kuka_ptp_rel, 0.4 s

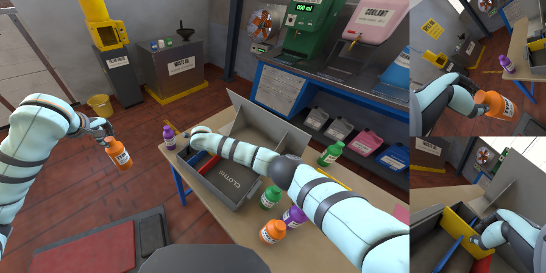R joints 61 10 -64 62 48 -99 137, 570 -21 930, 14 10 -99, 77 -63 4, 0, tips 13 34 104, 17 44 105, 3 43 104. L joints 24 51 -1 129 91 -130 87, 420 311 1132, 0 0 -100, -100 -9 0, 21, tips 13 -23 105, 17 -58 105, 4 -55 105. Torso joints 371. Base. Head 0 45. Camera 86 2 1503, 69 0 -72, 0 -100 0

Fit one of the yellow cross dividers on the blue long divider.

R: PTP_REL {A1 -0.31, A2 -0.56, A3 -0.55, A4 -1.48, A5 -0.98, A6 1.68, A7 -0.39}
L: GRIP(6.2)
L: SET_thumb({thumb_x -0.8, thumb_y 3.5, thumb_z 2.0})
L: SET_index({index_x 0.4, index_y -1.5, index_z 1.0})
